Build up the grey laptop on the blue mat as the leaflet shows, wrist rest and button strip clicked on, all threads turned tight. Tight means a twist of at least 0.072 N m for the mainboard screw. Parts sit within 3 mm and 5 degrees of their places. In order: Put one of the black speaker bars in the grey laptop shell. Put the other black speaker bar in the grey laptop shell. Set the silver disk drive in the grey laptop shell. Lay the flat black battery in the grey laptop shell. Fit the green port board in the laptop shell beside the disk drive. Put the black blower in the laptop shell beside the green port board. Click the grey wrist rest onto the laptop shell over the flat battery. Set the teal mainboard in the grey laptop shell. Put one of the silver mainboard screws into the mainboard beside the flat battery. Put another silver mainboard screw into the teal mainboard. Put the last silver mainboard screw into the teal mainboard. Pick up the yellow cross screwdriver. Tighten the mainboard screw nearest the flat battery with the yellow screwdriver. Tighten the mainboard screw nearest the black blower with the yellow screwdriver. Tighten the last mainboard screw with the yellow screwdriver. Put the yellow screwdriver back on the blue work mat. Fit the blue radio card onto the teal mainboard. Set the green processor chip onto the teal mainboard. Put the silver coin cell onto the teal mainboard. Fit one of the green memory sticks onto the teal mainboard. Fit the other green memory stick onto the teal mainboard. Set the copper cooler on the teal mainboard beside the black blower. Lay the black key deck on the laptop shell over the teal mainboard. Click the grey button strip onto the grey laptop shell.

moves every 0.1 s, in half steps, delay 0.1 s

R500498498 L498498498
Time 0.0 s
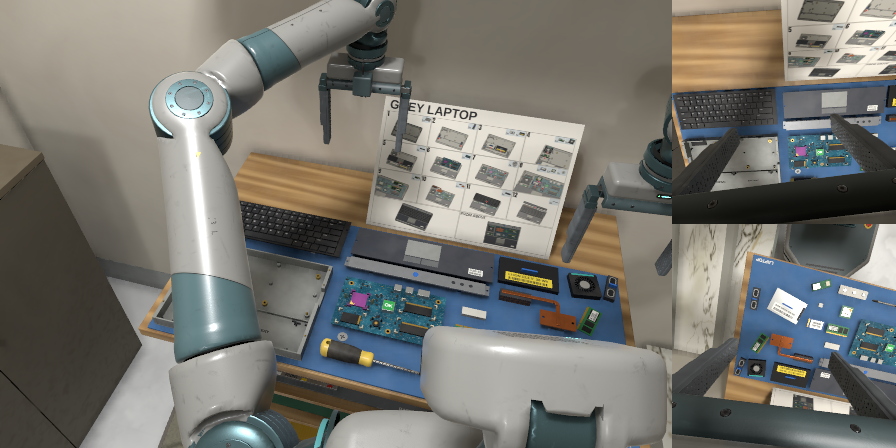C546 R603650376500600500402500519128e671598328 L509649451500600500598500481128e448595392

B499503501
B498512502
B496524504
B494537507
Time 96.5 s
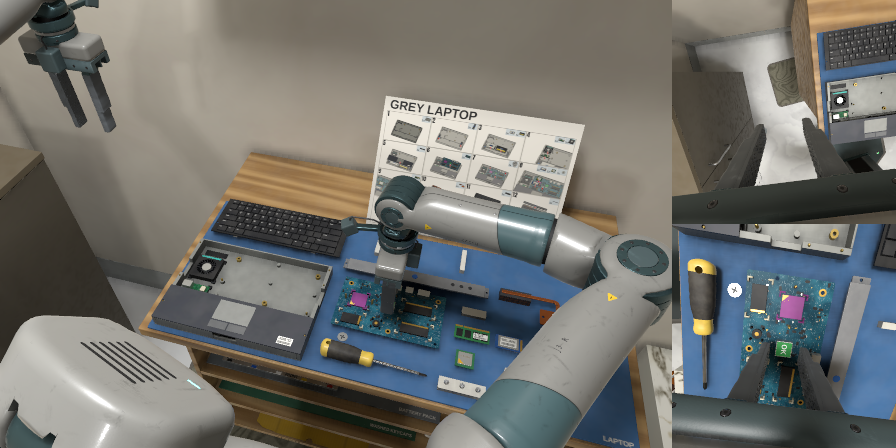C546 R522707399500600500527500596040e593631352 L383637449500600500596499473051e348594375

R499526498
hold
hold
hold
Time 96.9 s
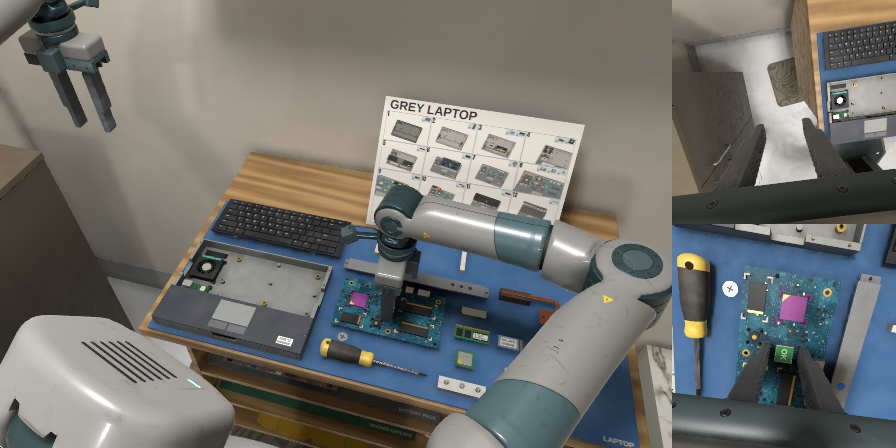C546 R522712399500600500527500596040e593634352 L383637449500600500596499473051e348594375

R501498497500500500476
hold
hold
hold
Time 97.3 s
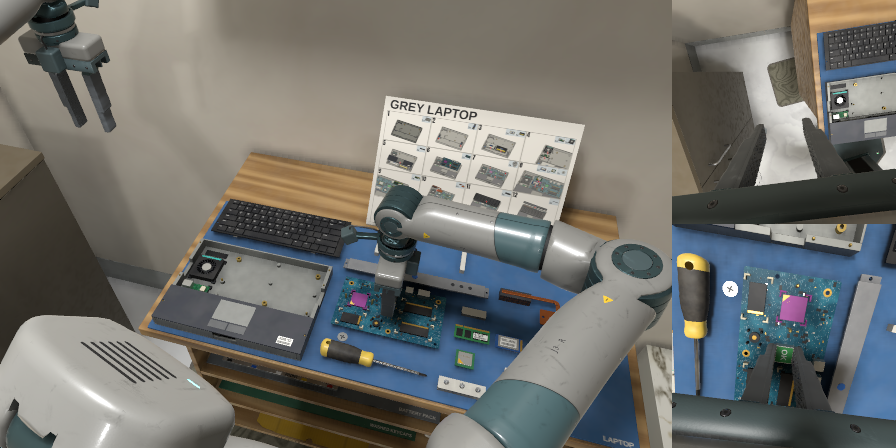C546 R522712399500600500527500596023e593634352 L383637449500600500596499473051e348594375

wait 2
R499468498
R494438499
R477410506
R455404512e464450532
R420430521e437458557
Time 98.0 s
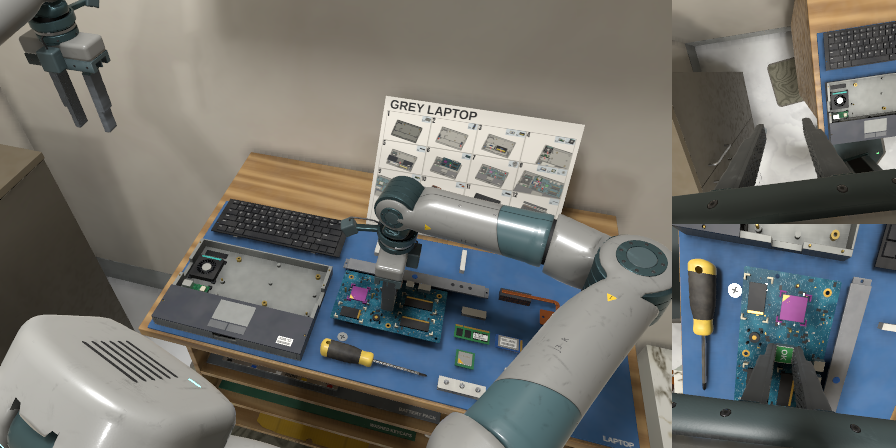C546 R521703399500600500527500596023e591629353 L383636449500600500596499473051e348594375

R394466529e414470576
R376498534
R370512536
R368516537
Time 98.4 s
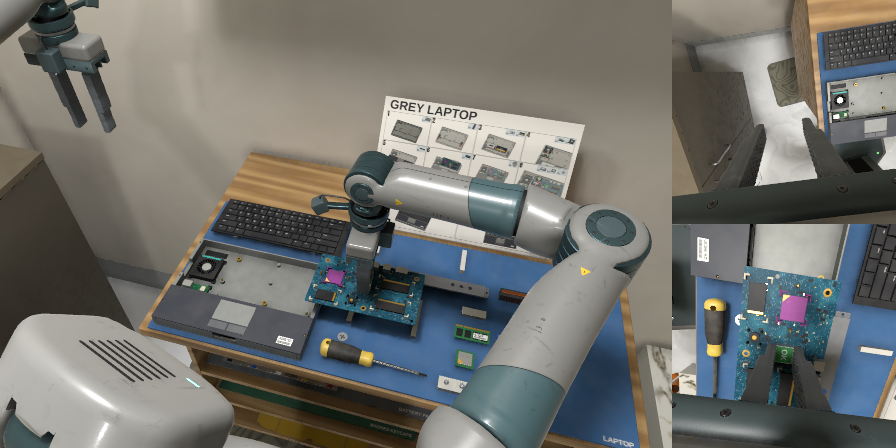C546 R507697403500600500527500596023e581625362 L383637449500600500596499473051e348594375

R367518535
R368518537
R368518537
R370518536e379512556
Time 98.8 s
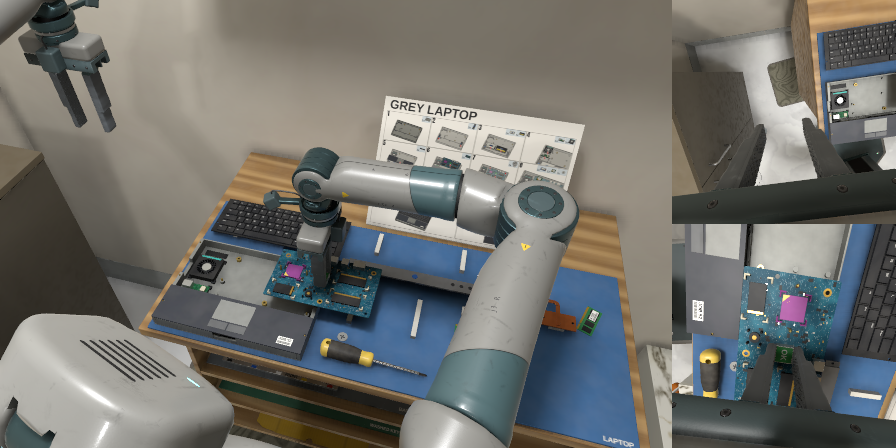C546 R486700409500600499527501596023e563626374 L383637449500600500596499473051e348594375

R374518533e379512549
R394514529
R420510521
R453504513
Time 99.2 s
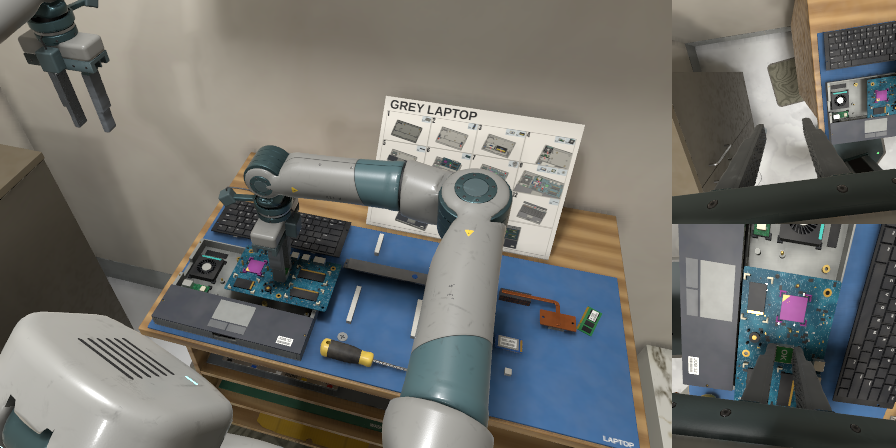C546 R466703414500600499527501596023e544628382 L383637449501600500596499473051e348594375

hold
R493498500
hold
R501498497
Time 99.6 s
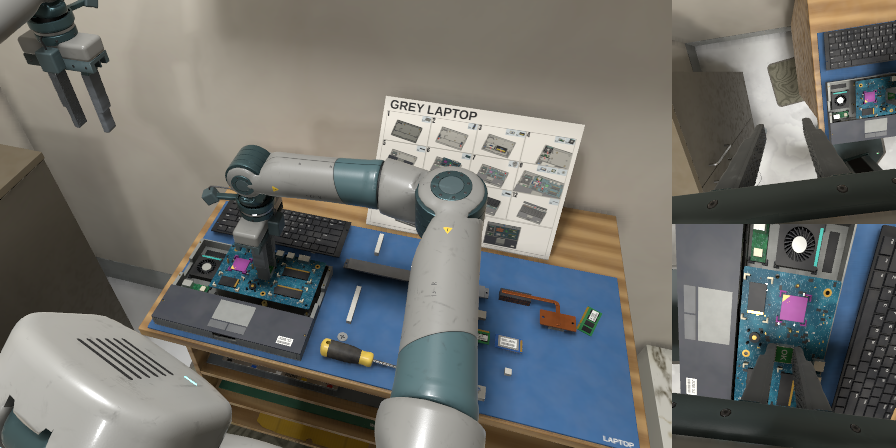C546 R460704416500600500527500596023e538629384 L383637449501600500596499473051e348594375

hold
hold
hold
R505496497
hold
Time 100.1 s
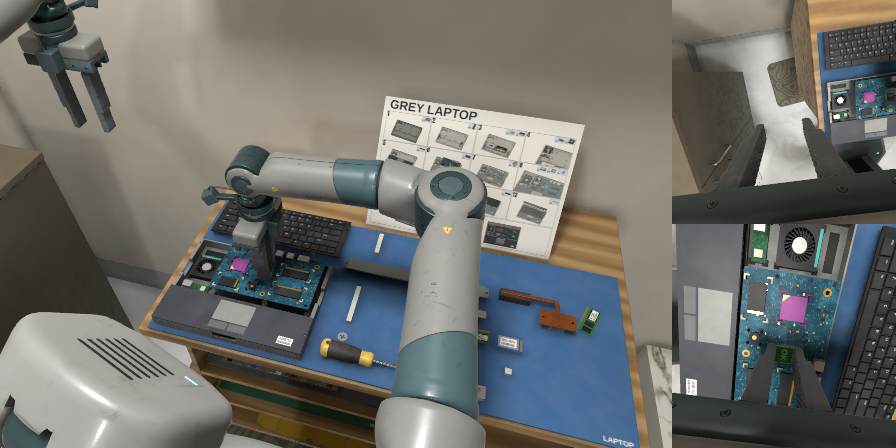C546 R459704416500600500527500596023e538629384 L383637449501600500596499473051e348594375

hold
hold
hold
R502514499
R502528499
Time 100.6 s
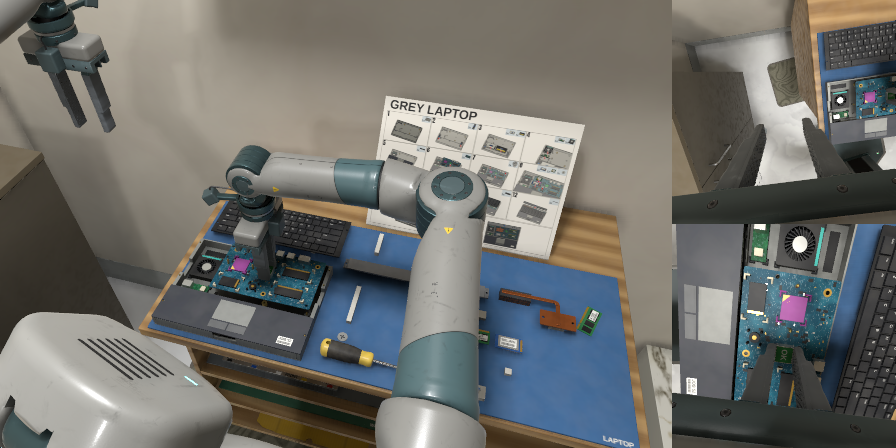C546 R460704416500600500527500596023e539629384 L383637449501600500596499473051e348594375

R502536499
R502530499
R501522497
R501516497
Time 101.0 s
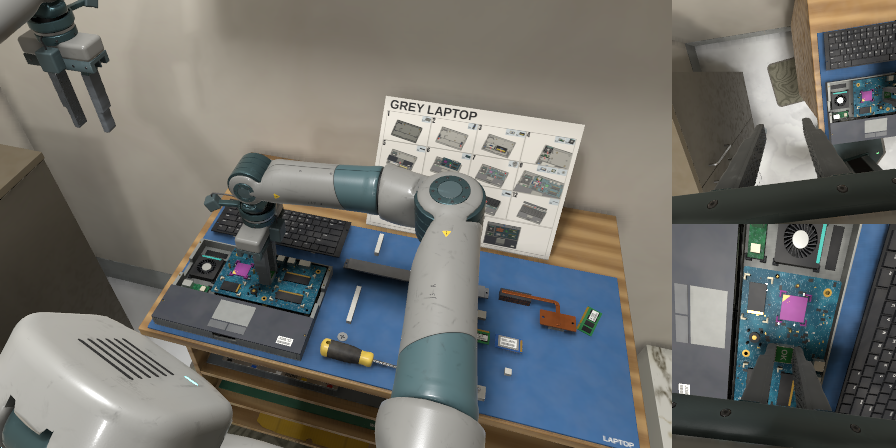C546 R460710416500600500527500596023e538632384 L383637449501600500596499473051e348594375

R502510496
hold
hold
hold
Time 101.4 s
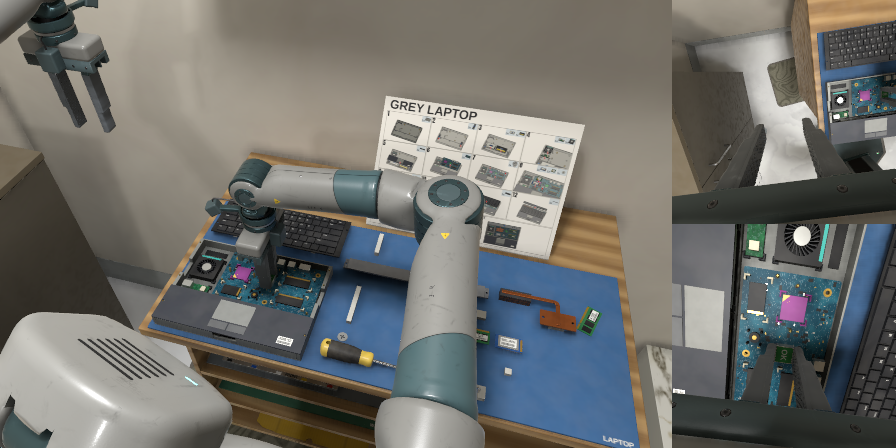C546 R460712416500600500527500596023e538633384 L383637449501600500596499473051e348594375

R502498499500500500510
R502498499500500500509
hold
hold
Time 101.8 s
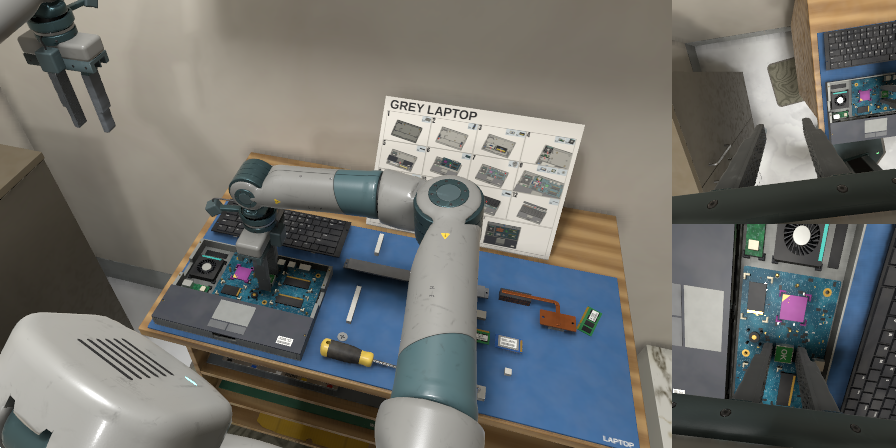C546 R460712416500600500527500596032e538633384 L383637449501600500596499473051e348594375

R501494497
R501468497
R505438494
R525414480
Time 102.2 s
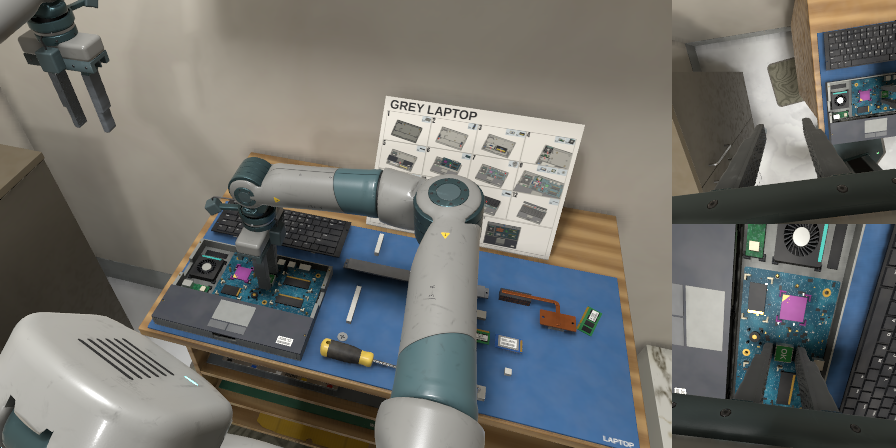C546 R460710416500600500527500596032e538633384 L383637449501600500596499473051e348594375

R550414463
R581438445
R601470428500500500488
R614496419e619494450
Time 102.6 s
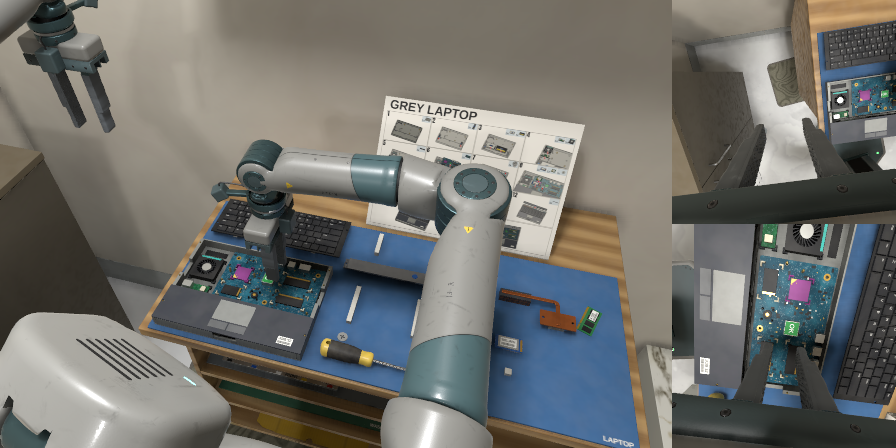C546 R468698411500600500527500596032e545626382 L383637449501600500596499473051e348594375

R619508416e617498444
R621512415
R620512413
R622512412
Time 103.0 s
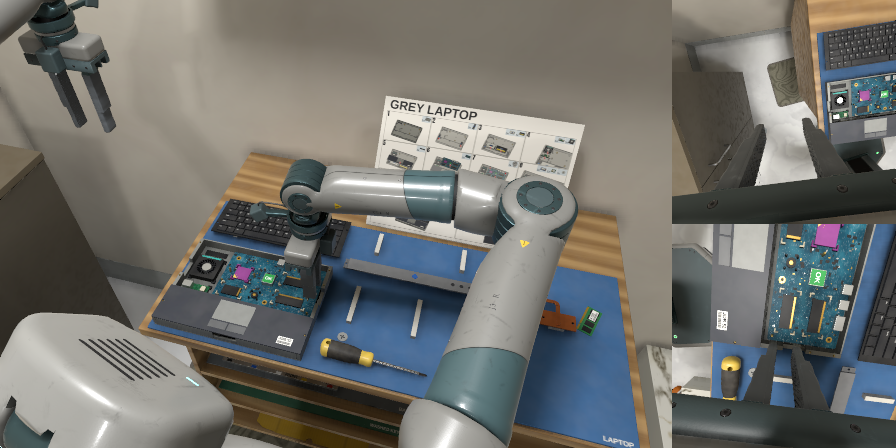C546 R486699399500600501527499596020e565624373 L383637449501600500596499473051e348594375

R622512412
R623512414
R621512415e608516399
R619512416e601512392
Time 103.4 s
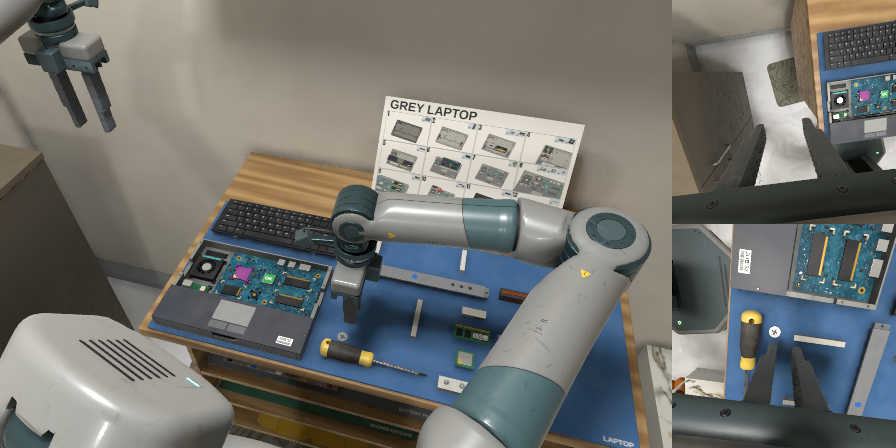C546 R506701385500600501527499596020e584627360 L383637449501600500596499473051e348594375

R618512414
R618512414
R618510414
R617510415
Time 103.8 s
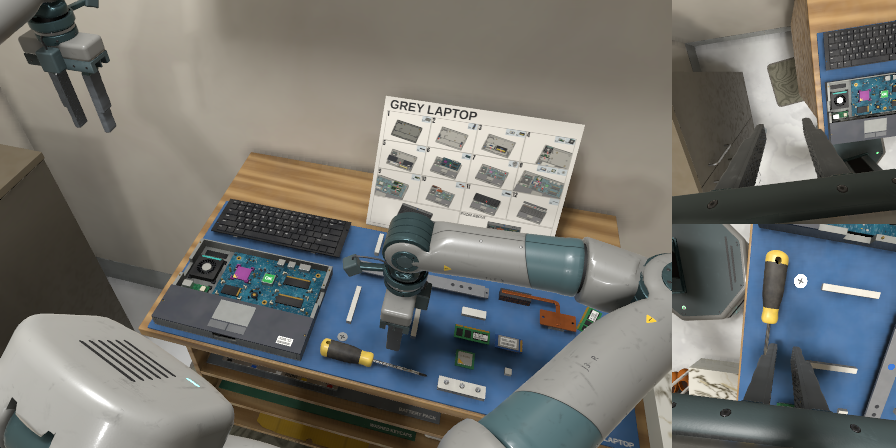C546 R525703372499600501527499596020e601629341 L383637449501600500596499473051e348594375

R610510420
R590508433
R567506449
R539504468
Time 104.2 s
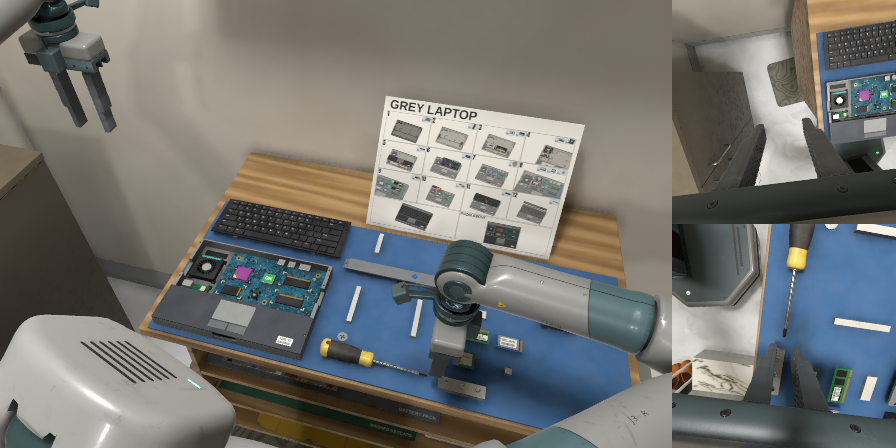C546 R542705361499600501527500596020e614634318 L383636449500600500596499473051e348594375

hold
hold
hold
hold
hold
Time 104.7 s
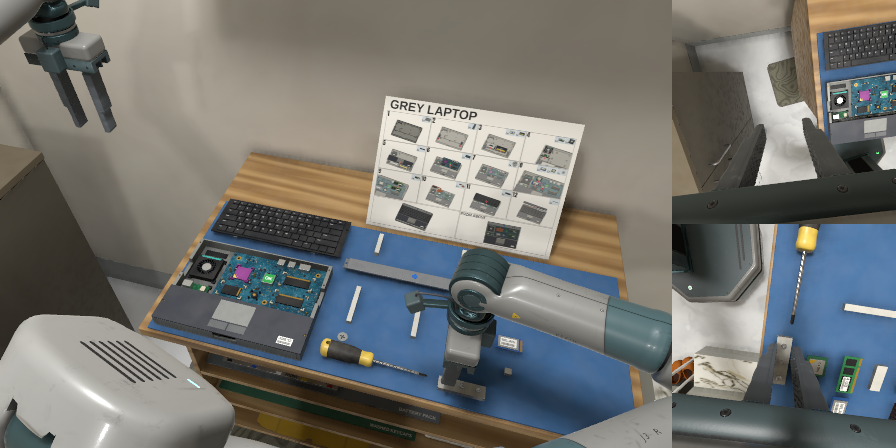C546 R545705358500600500527500596020e616635311 L383637449500600500596499473051e348594376

hold
hold
R496496501
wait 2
R497498499
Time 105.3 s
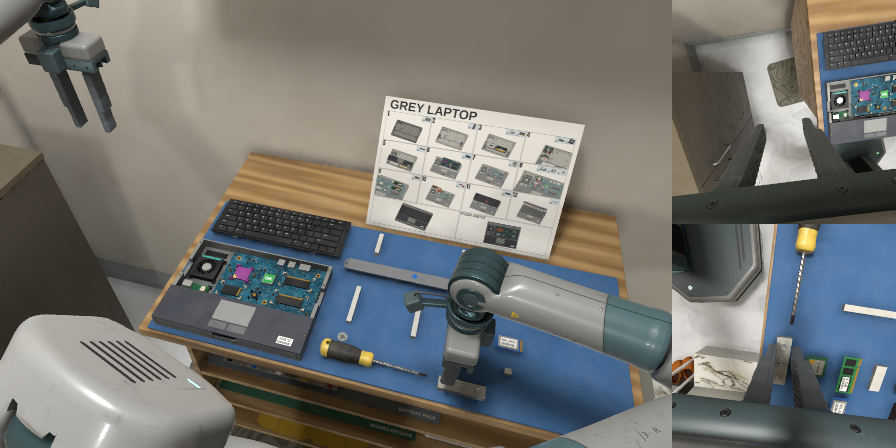C546 R545705358500600500527500596020e616635312 L383637449500600500596499473051e348594376

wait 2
R499516498e496502508
R499534498e499506506
R499544496
R499542496
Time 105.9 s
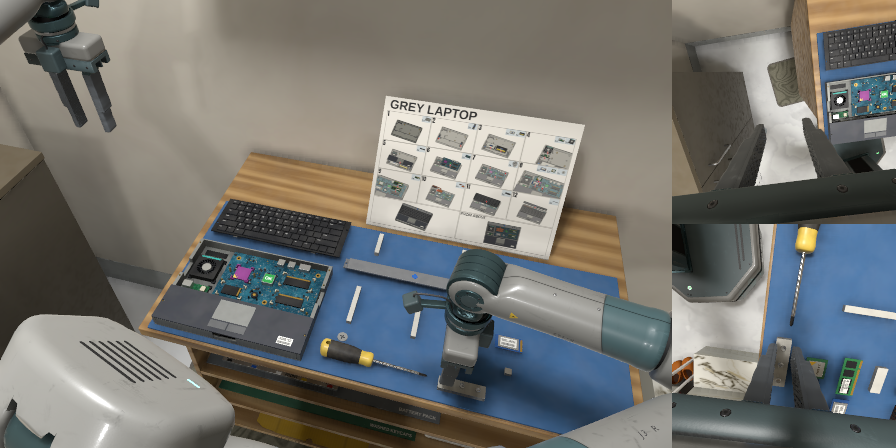C546 R545707359500600500527500596020e616635312 L383636449500600500596499473051e348594376

hold
R499514498
hold
hold
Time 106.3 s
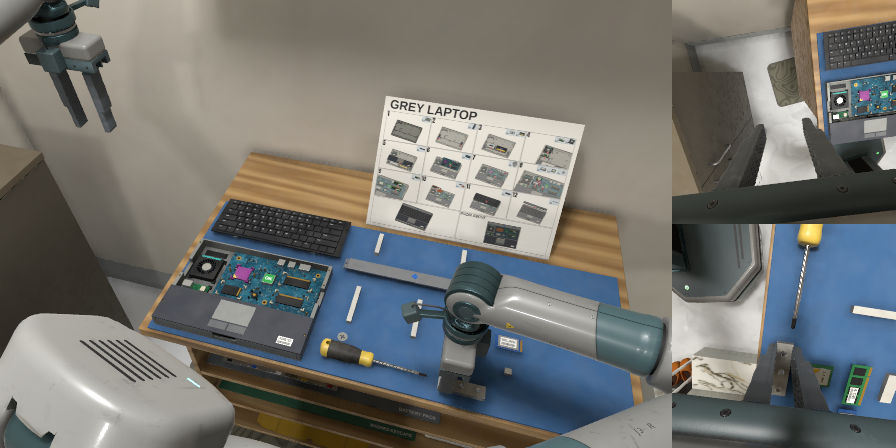C546 R545712358500600500527500596020e616637312 L383637449500600500596499473051e348594376

R499498498
R499498498500500500480
hold
hold
